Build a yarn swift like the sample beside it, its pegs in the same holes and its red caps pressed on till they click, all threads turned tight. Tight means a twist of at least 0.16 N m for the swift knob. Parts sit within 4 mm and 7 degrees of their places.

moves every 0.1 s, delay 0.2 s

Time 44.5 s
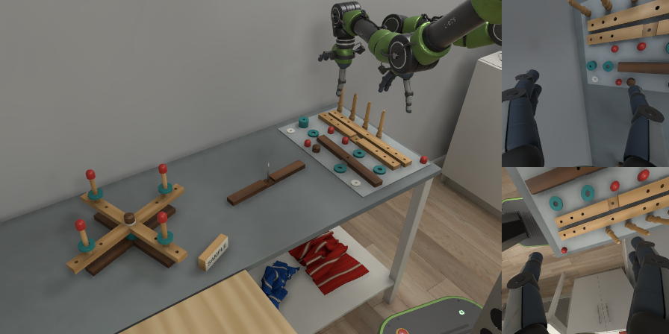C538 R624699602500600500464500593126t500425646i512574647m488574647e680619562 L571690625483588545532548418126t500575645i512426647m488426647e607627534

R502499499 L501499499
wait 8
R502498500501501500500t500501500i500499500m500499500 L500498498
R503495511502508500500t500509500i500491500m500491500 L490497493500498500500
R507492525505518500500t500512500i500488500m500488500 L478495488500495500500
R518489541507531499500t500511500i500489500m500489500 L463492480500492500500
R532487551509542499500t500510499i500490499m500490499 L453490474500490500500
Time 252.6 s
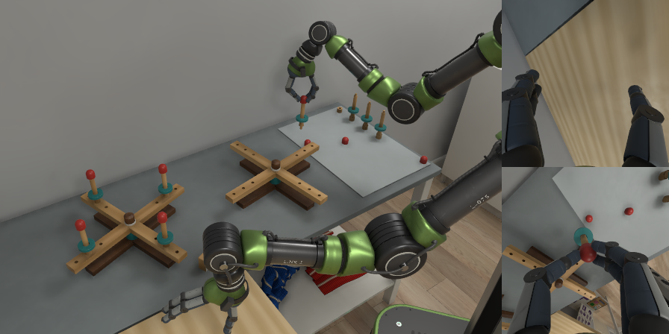C538 R544701602511599501599489509013t500486643i512517646m488516646e620679557 L476724400448585494584553510126t500575645i512426647m488426647e576675412

R450500425500491501500
R450499425500491501500
R450499424499491501500
R450499424499491500500
R450499425500491500500
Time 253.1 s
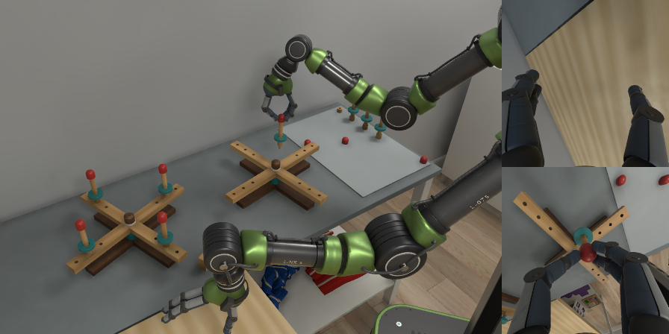C538 R523702572511599502597489521013t500486643i512517646m488516646e610676546 L476724400448585494584553510126t500575645i512426647m488426647e576675412

R451499426500491501500
R455501432500492501500
R461503440499493501500
R471507456499495501500
R482511471499496501500
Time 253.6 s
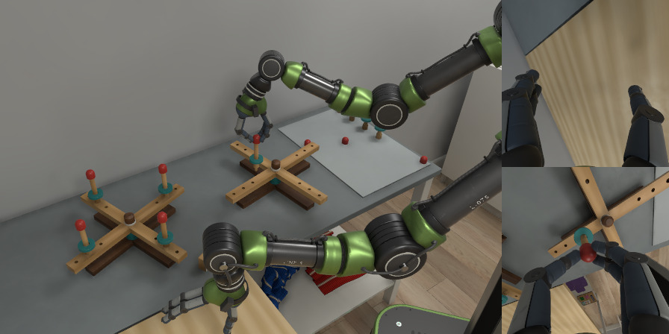C538 R503702542511599503594489533013t500486643i512517646m488516646e597667535 L476724399448585494584553510126t500575645i512426647m488426647e576675412

R491510485500498501500
hold
hold
hold
hold
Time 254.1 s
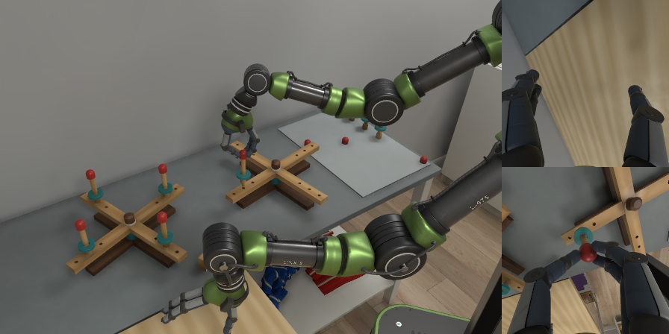C538 R495705529510599504592489537013t500486643i512517646m488516646e592661529 L476724399448585494584553510126t500575645i512426647m488426647e576675412

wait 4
R502499502
hold
R502499502
hold
hold
hold
R502499500
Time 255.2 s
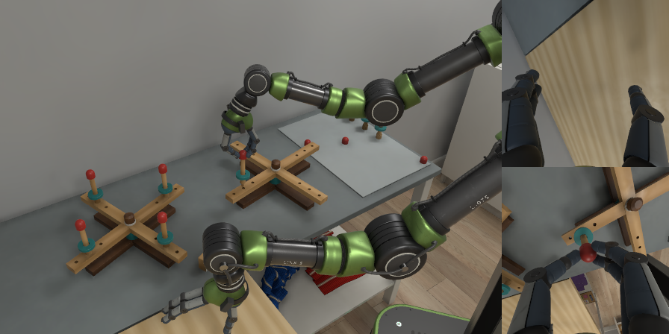C538 R495706530510599504592489537013t500486643i512517646m488516646e592661529 L476724399448585494584553510126t500575645i512426647m488426647e576675412

R503501500
R503503499500500499500
R503505500
R502505500
R501505501
R501506501
R502506501
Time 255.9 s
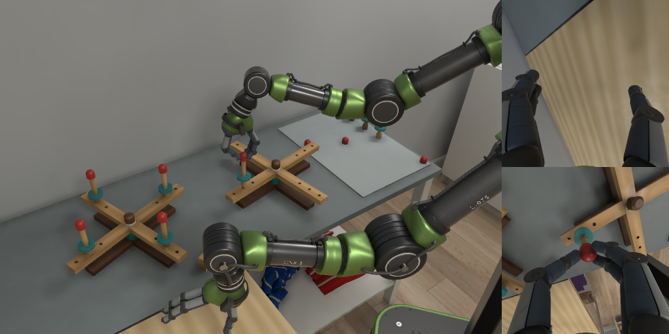C538 R496707529511599504592489537013t500486643i512517646m488516646e592661529 L476724399448585494584553510126t500575645i512426647m488426647e576675412

R502506501
R501506501
R501506501500501501500
R500505502
R501504502
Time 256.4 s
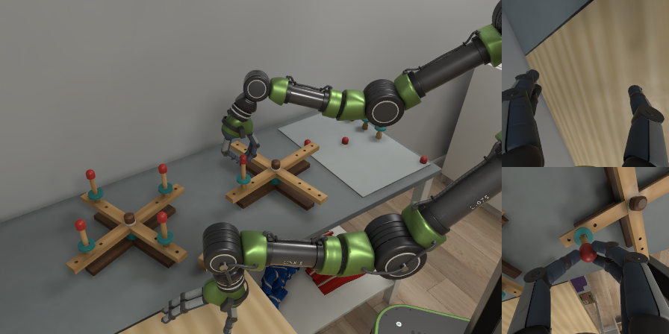C538 R496710529511599504592488537013t500486643i512517646m488516646e592662529 L476724399448585494584553510126t500575645i512426647m488426647e576675412

R501503501500501500500
hold
hold
hold
hold
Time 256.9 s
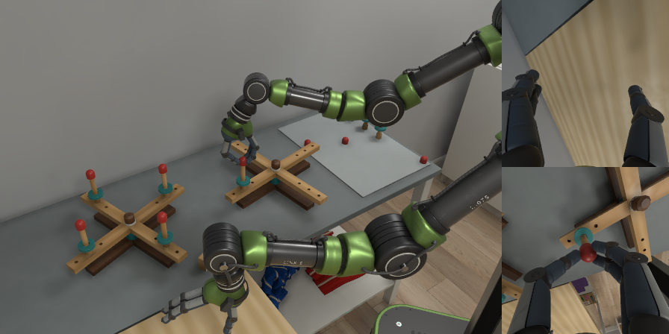C538 R495712530511599504593489536013t500486643i512517646m488516646e592662529 L476724399448585494584553510126t500575645i512426647m488426647e576675412

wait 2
Rt500515493i500487495m500487495
Rt500501500i500499500m500499500
Rt500499500i500501500m500501500
R502497501t500498500i500502500m500502500
R503486502t500497500i500503500m500503500
R506475507t500497500i500503500m500503500
R518470523500501501500t500497500i500503500m500503500
R531472540t500497501m500503500
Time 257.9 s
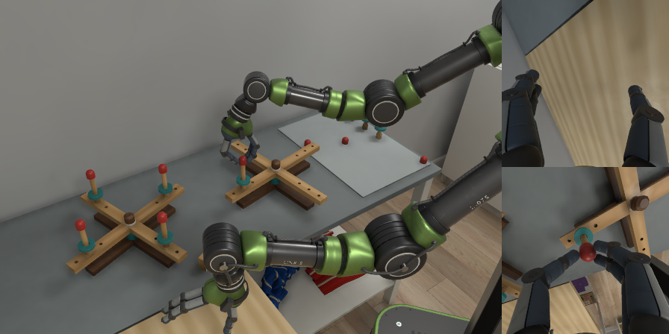C538 R495710530510599504593489536020t500482643i512521646m488520646e592662529 L476724399448585494584553510126t500575645i512426647m488426647e576675412

R543482555499501502500t500496501i500502500m500503500
R549490564499501502500t500496502
R552498568499501502500t500496501
R553502568499501501500t500497501i500501500
R553505568499502501500
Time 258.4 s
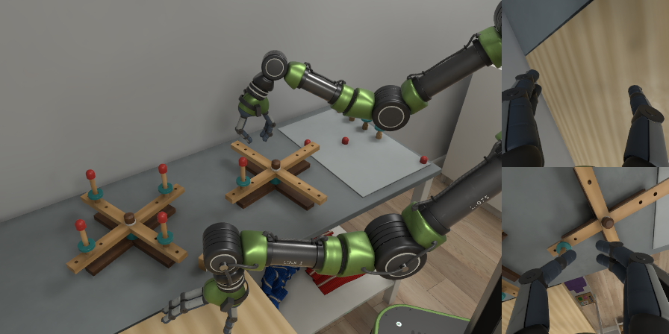C538 R508702548508600503593492535029t500477645i512523646m488524646e600670536 L476724400448585494584553510126t500575645i512426647m488426647e576675412

R553508568500502501500
R552511568500502502500
R552515567
R551520566499501502500
R550525565499501502500
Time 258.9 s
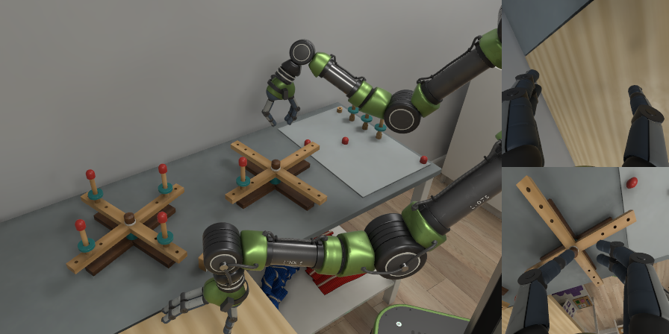C538 R528705575505600502594495533032t500475645i512524646m488524646e614679547 L476724399448585494584553510126t500575645i512426647m488426647e576675412

R548533562
R545541558500502502500t500499500
R540551551500502502500
R534558542500502502500
R525561530500501502500
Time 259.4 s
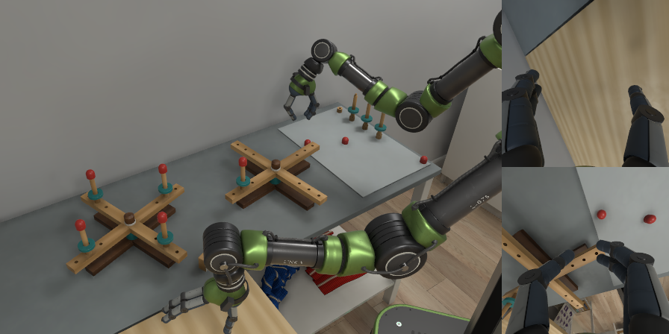C538 R546717600503600500595497531032t500475645i512524646m488524646e627683554 L476724400447585494584553510126t500575645i512426647m488426647e576675412

R517558520500501502500
R510548511
R505536505
R503522502
hold
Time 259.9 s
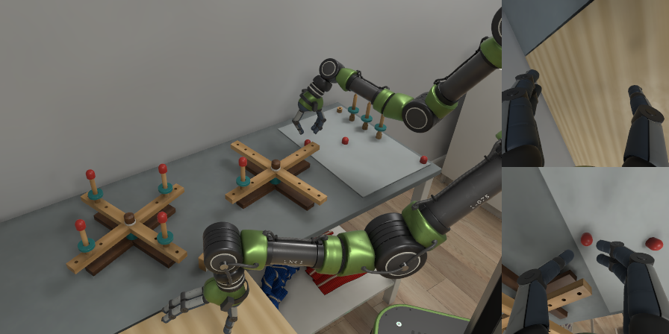C538 R554739611500600499595500530032t500474645i512524646m488524646e633685557 L476724400447585494584553510126t500575645i512426647m488426647e576675412

hold
hold
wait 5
R500499499
R500499498
hold
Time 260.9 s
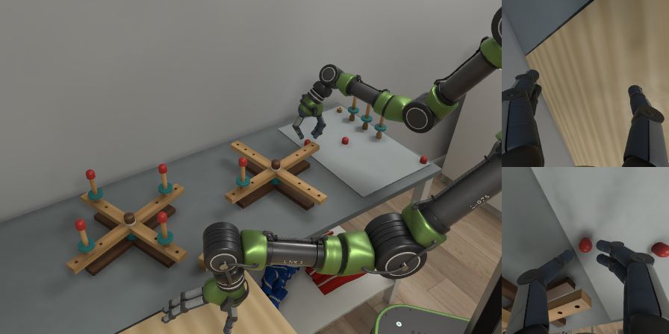C538 R554744611500600500596500530032t500474645i512524646m488524646e634686557 L476724400448585494584553510126t500575645i512426647m488426647e576675412

hold
hold
R500507499
R500515499
R500520499
R501519500
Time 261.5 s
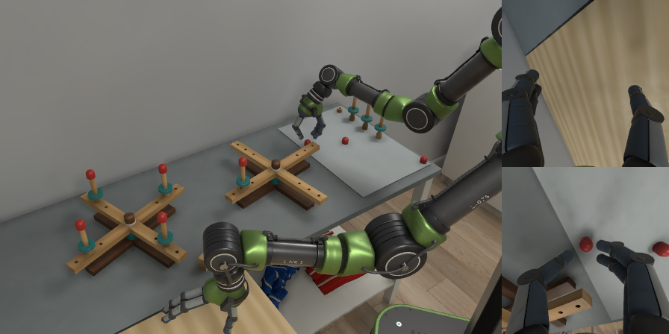C538 R554744611500600500596500530032t500474645i512524646m488524646e634686556 L476724400447585494584553510126t500575645i512426647m488426647e576675412

R501513500
hold
hold
hold
hold
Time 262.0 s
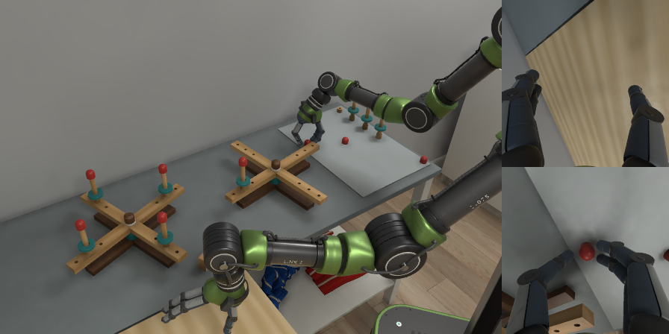C538 R554750611500600500595500530032t500474645i512524646m488524646e633685557 L476724400448585494584553510126t500575645i512426647m488426647e576675412

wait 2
Rt500508500i500492500m500492500
Rt500511500i500489500m500489500
Rt500504500i500499500m500499500
Rt500509497i500493498m500493498
Rt500519491i500485494m500485494
R501497499t500530483i500475489m500475489
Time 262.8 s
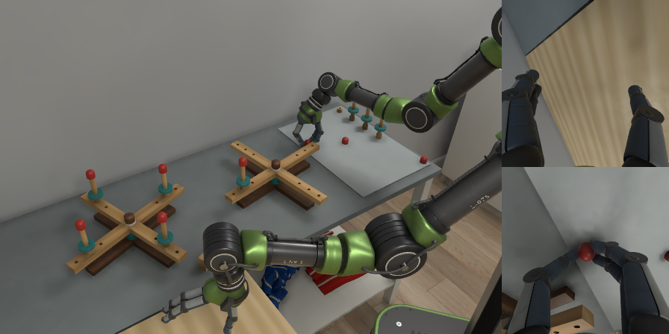C538 R554751611500600500596500530019t500481646i512518647m488517647e633685557 L476724400447585494584553510126t500575645i512426647m488426647e576675412

R501487500500501500500t500529484i500475489m500475489
R503473502500502500500
R509456508501504500500m500475488
R518444515500506499500
R530441526500507498500
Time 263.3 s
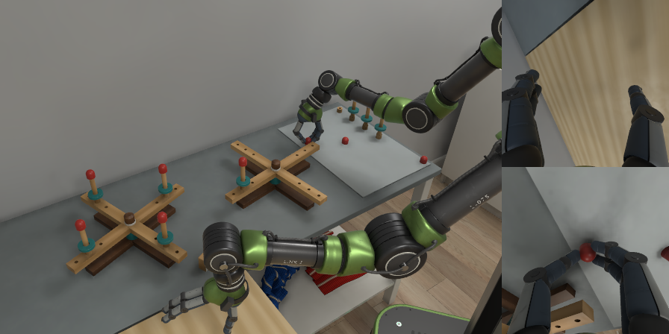C538 R554747611500600500596500529013t500485643i512516646m488516646e634686556 L476724400448585494584553510126t500575645i512426647m488426647e576675412

R541445535500507498500
R550455543500507498500
R555465548500508498500
R558474551500508498500
R560480553500508498500
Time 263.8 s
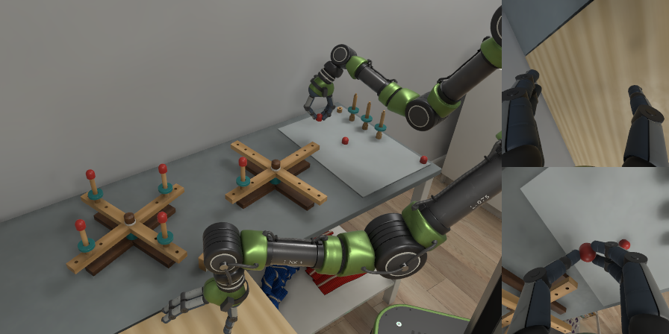C538 R565727621502600501598498520013t500485643i512516646m488516646e637686560 L476724400447585494584553510126t500575645i512426647m488426647e576675412

R561486554501507498500
R560490553501507497500t500526486i500475488
R555494548501507498500
R548497542500506498500
R537500531
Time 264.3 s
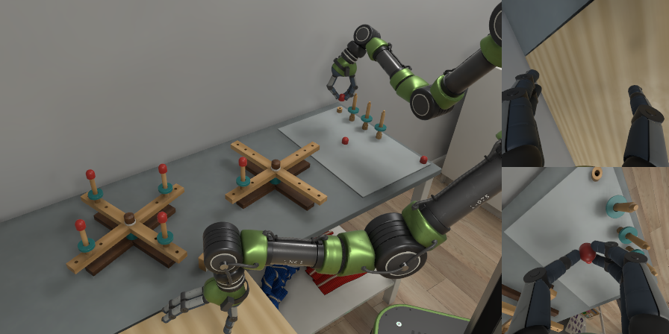C538 R588719643504600500599496510013t500485643i512516646m488516646e643682570 L476724400447585494584553510126t500575645i512426647m488426647e576675412

R526502521500503499500
R515502511
hold
hold
hold
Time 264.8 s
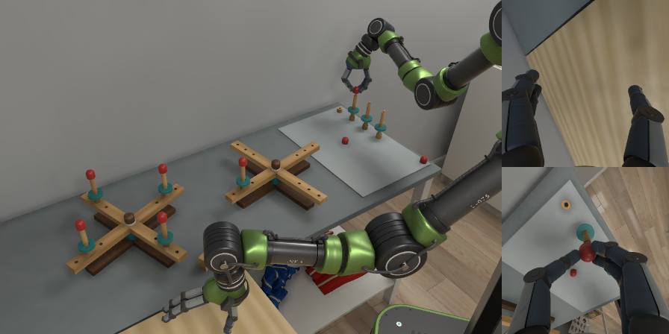C538 R602719656506600500600494504013t500485643i512516646m488516646e647679577 L476723400447585494584553510126t500575645i512426647m488426647e576675412

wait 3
R500500499500500499500
R500500500500500498500
R499501500499500497500
R499501500499500497500
R499502499
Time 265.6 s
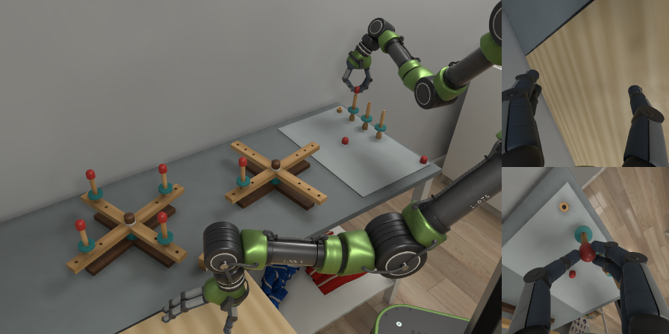C538 R603719656507600500600493504013t500485643i512516646m488516646e646679577 L476724400447585494584553510126t500575645i512426647m488426647e576675412

R500504499499500498500
R500505499
R501506499
R501507499t500525487m500474487
R501507499
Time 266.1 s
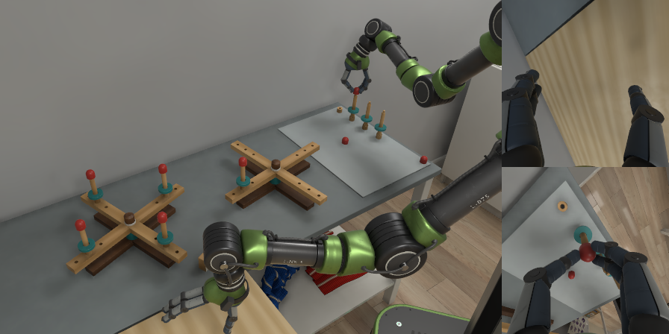C538 R602721656510599499599490504013t500485643i512516646m488516646e645678578 L476724400447585494584553510126t500575645i512426647m488426647e576675412

R501507499
R501506499
R501509499
R501511499
R501512499
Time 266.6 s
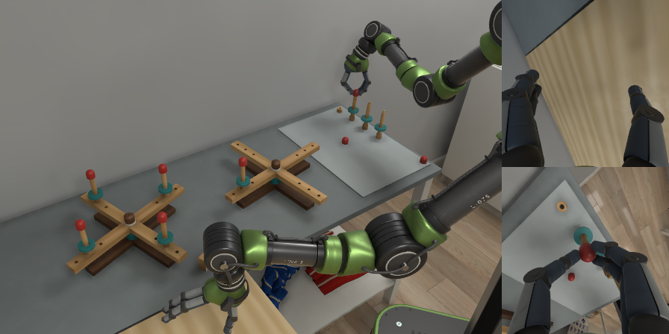C538 R602723656510599499599490504013t500485643i512516645m488516645e645678578 L476724400447585494584553510126t500575645i512426647m488426647e576675412

hold
Rt500527485i500476490m500476490
hold
hold
hold
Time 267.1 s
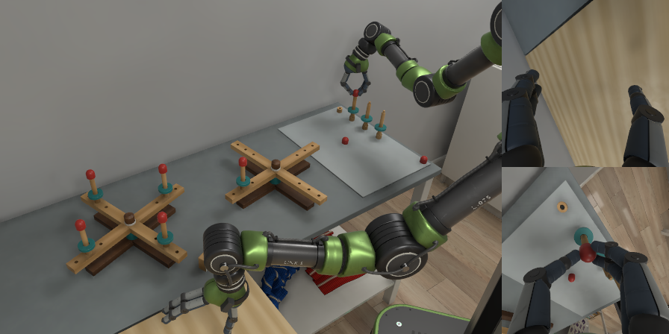C538 R602723656510599499599490504013t500486643i512516645m488516645e645678578 L476724399447585494584553510126t500575645i512426647m488426647e576675412

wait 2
R501499499
R501489499
R501480500
R500471500500500501500
R499464496
R496462490
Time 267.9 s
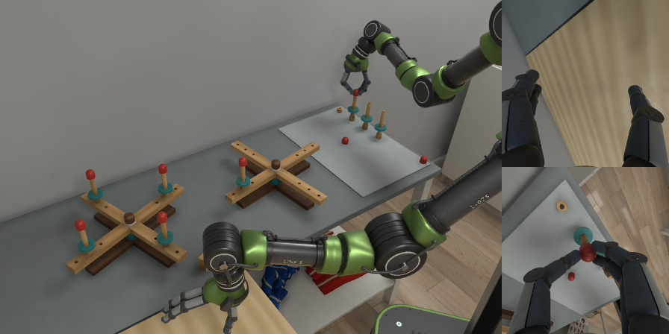C538 R602722656511599498599489504013t500486642i512517646m488517646e645678578 L476724400448585494584553510126t500575645i512426647m488426647e576675412

R484464475
R471468459
R460477445
R454484436
R452491432
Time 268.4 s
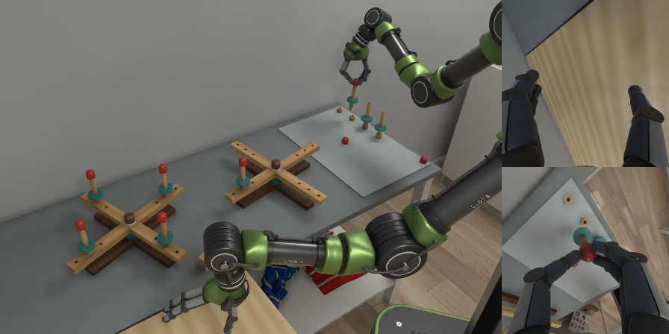C538 R598708651510600499599490504013t500486642i512517646m488517646e643678577 L476723400447585494584553510126t500575645i512426647m488426647e576675412

R452495430
R451498430
R451499431
R451499431
R451499431
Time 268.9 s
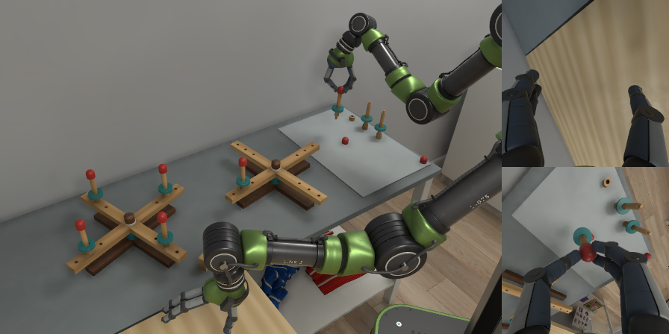C538 R579704624510599499599490504013t500486642i512517646m488517646e638684563 L476724400447585494584553510126t500575645i512426647m488426647e576675412

R451499431500500501500
R452500432
R456500438
R462500446t500526486i500475488m500475488
R472501459
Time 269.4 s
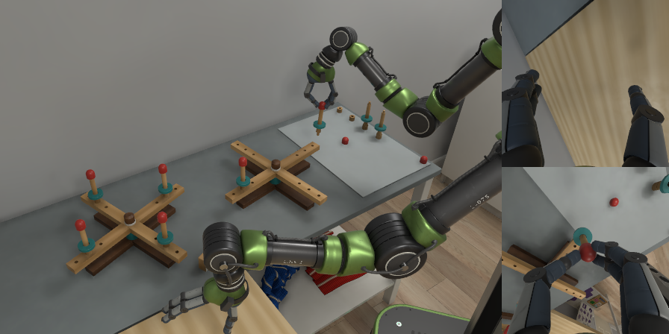C538 R559704597510600499599490504013t500486642i512517646m488517646e632687551 L476724400448585494584553510126t500575645i512426647m488426647e576675412

R481503471
R490503484
hold
hold
hold
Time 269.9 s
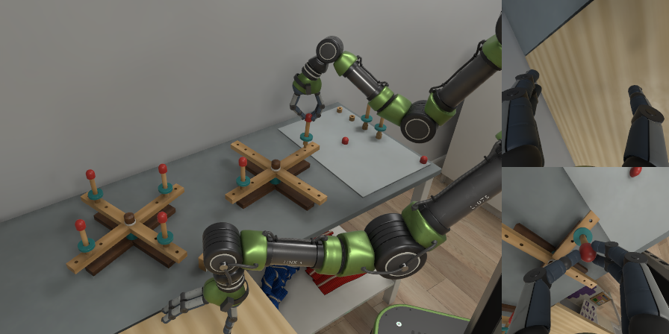C538 R548705581510600499599490504013t500486642i512517646m488517646e628687545 L476724400448585494584553510126t500575645i512426647m488426647e576675412

hold
R501499500
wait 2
R501500500501500500500
R501500500501500499500
R501501500501500498500
R500501501501500497500
R500502501
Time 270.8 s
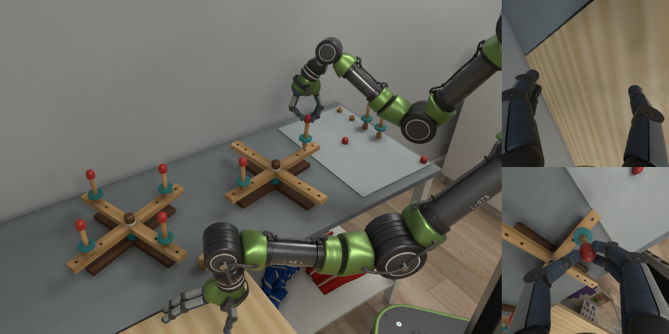C538 R547705580510600500599490504013t500486642i512517646m488517646e628687545 L476724400448585494584553510126t500575645i512426647m488426647e576675412

R501504500501500498500
R501505500
R502506500
R501506500
R501506500
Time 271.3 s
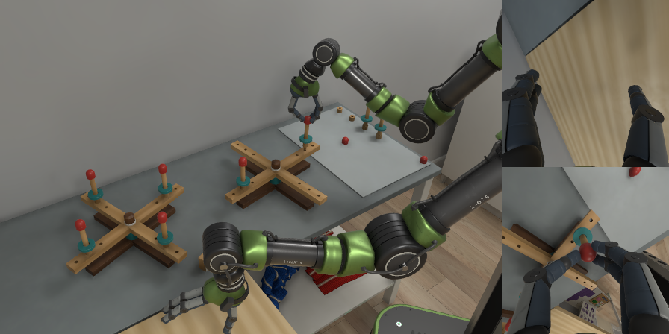C538 R547706580513599501599487503013t500486642i512517646m488517646e627686545 L476724400448585494584553510126t500575645i512426647m488426647e576675412

R501506500
R501506500
R501506500
R501506500
hold
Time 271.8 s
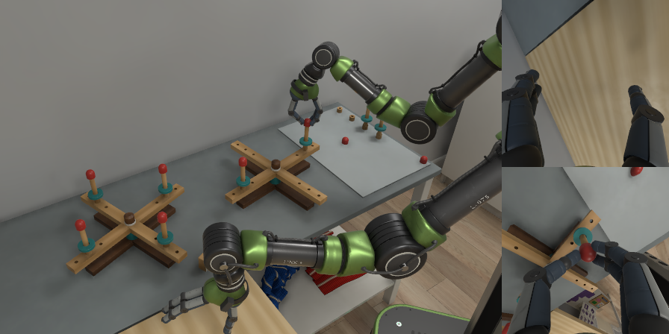C538 R547709580513599501599487503013t500486642i512517646m488517646e628687545 L476724400448585494584553510126t500575645i512426647m488426647e576675412

R501503500
R501501500
hold
hold
hold
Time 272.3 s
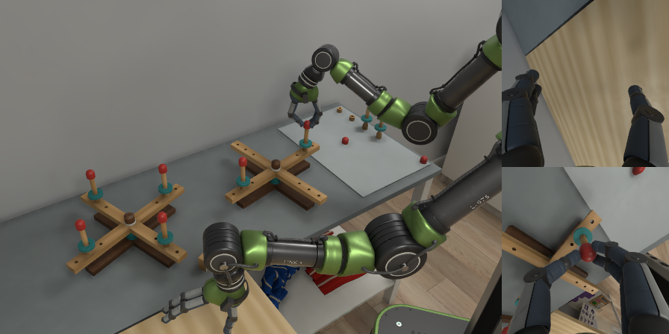C538 R547711580513599501599487503013t500486642i512517646m488517646e629687544 L476724400448585494584553510126t500575645i512426647m488426647e576675412

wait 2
Rt500514494i500486495m500486495
Rt500501500i500499500m500499500
Rt500499500i500501500m500501500
R502497500t500498500i500503500m500503500
R503488502t500497500i500503500m500503500
R508478506500501501500t500497500i500503500m500503500
R523478518500502502500i500503500
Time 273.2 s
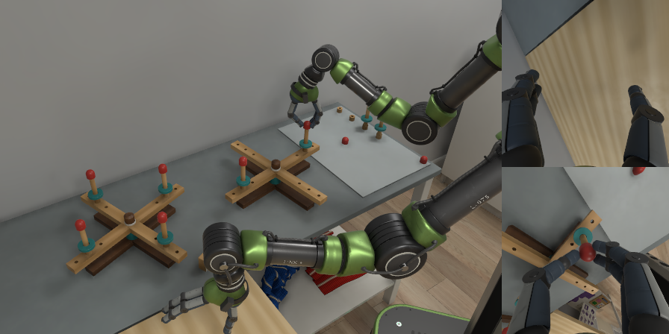C538 R547711580513599501599487503018t500483643i512519647m488519647e629687544 L476724400448585494584553510126t500575645i512426647m488426647e576675412

R541484532500503503500t500497501i500503500m500503500
R555495543500504503500t500496502m500503500
R562504549500505504500t500495502i500502500
R563514550500505504500
R562522549500505503500t500497501
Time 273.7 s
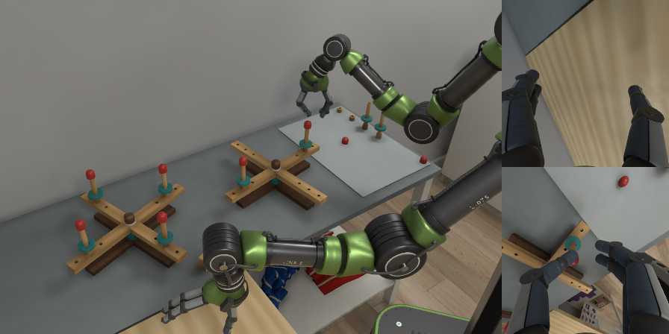C538 R557705588510599501599490501026t500479644i512523647m488523647e633688547 L476724400448585494584553510126t500575645i512426647m488426647e576675412

R558533546500505503500
R554543542500506503500
R545555535500506504500
R536563527501505504500
R525564518501505503500
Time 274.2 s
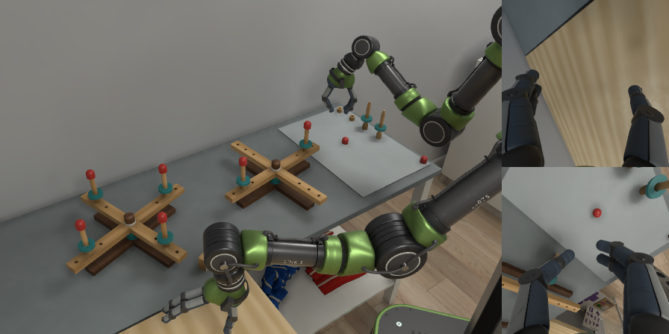C538 R580714608505600500600495494032t500475646i512524647m488524647e647692547 L476724400447585494584553510126t500575645i512426647m488426647e576675412

R516559511501504503500
R509547505501503502500
R504535502
R503521500
hold
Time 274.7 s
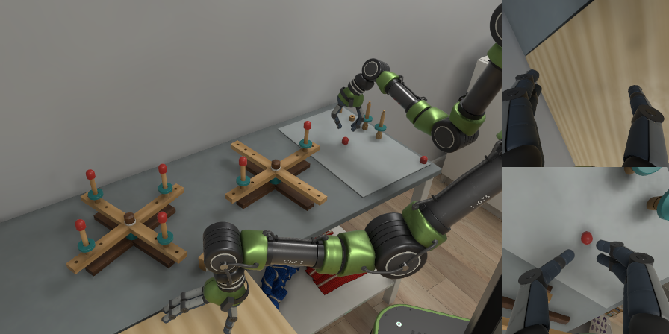C538 R589738616500600499599499487032t500475646i512524647m488524647e654695543 L476724400447585494584553510126t500575645i512426647m488426647e576675412

R501503500
hold
hold
hold
hold
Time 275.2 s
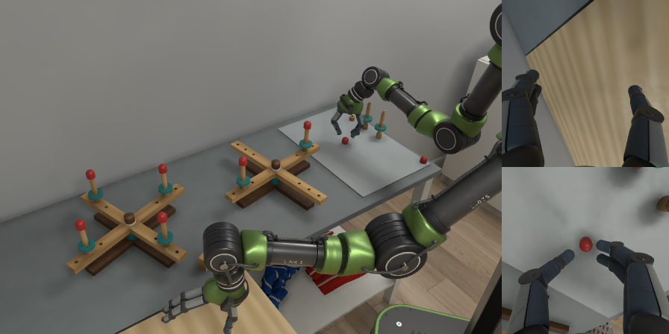C538 R590743616500600500599500487032t500475646i512524647m488524647e655695542 L476724400447585494584553510126t500575645i512426647m488426647e576675412

R501508500
R500516500
R501521500
R500520500
R501514500
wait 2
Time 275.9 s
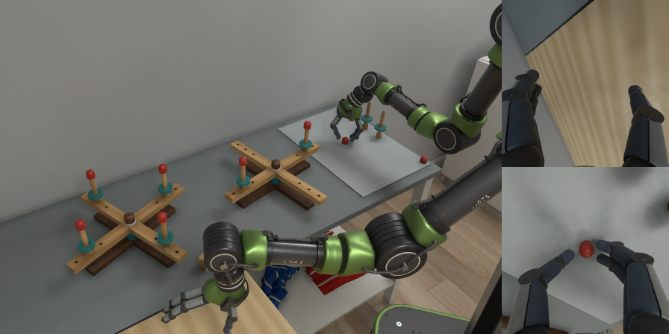C538 R590749616500600500599500487032t500475646i512524647m488524647e655695542 L476724400447585494584553510126t500575645i512426647m488426647e576675412

hold
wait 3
R501499500500501501500t500509500i500492500m500491500
Rt500504499i500497499m500497499
Rt500515495i500489497m500489497
R500499499500500500500t500505500i500495500m500495500
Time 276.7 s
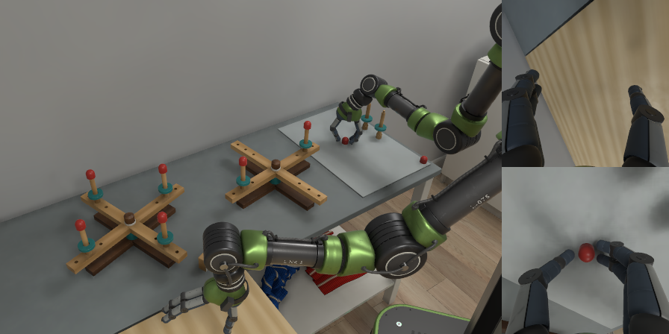C538 R590751616500600500599500487030t500476646i512523647m488523647e655695542 L476724400447585494584553510126t500575645i512426647m488426647e576675412

Rt500500501i500497501m500500501
R500497500t500506498i500495499m500494498
R501488500t500520490i500486494m500485493
R502474501500500499500t500531481i500477488m500476488
R505456504t500529483m500477489
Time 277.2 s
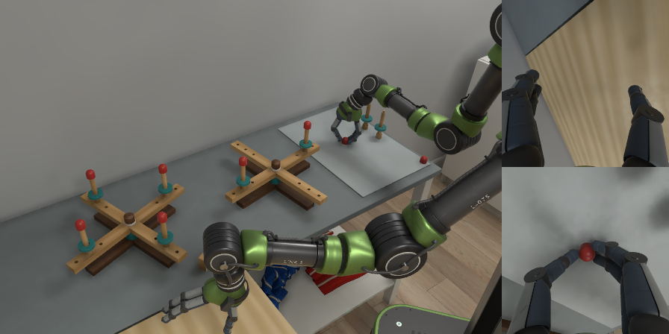C538 R590751616500600500599500486018t500482645i512517647m488518647e655695542 L476724400447585494584553510126t500575645i512426647m488426647e576675412

R510442509500500498500t500528484i500476489m500475489
R519436519t500527485
R528437528499500497500
R538448537499500497500
R544460544499500497500
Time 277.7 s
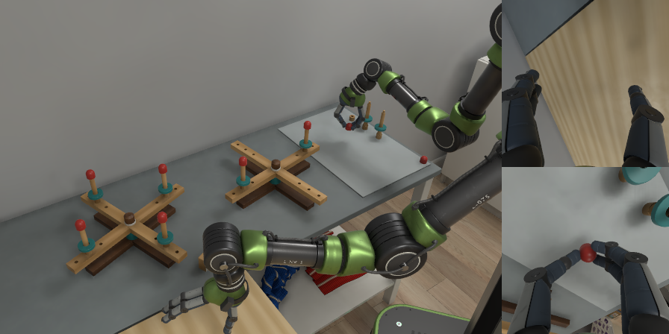C538 R592734619501600500599499486013t500486643i512517646m488517646e654694544 L476724400447585494584553510126t500575645i512426647m488426647e576675412

R545474544499500497500
R541484541
R532494532500500498500
R522499522
R513502512
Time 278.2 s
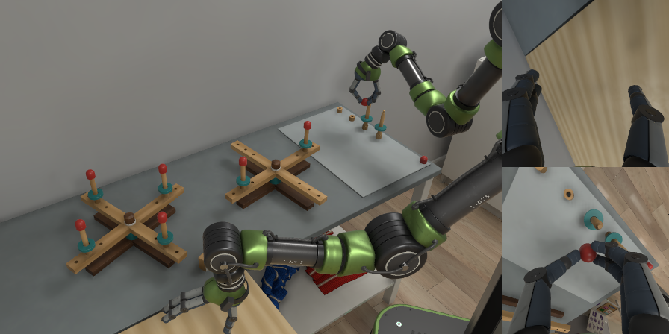C538 R607719635505600499599495486013t500486643i512517646m488517646e653690557 L476724400447585494584553510126t500575645i512426647m488426647e576675412

hold
hold
hold
R501499499
hold
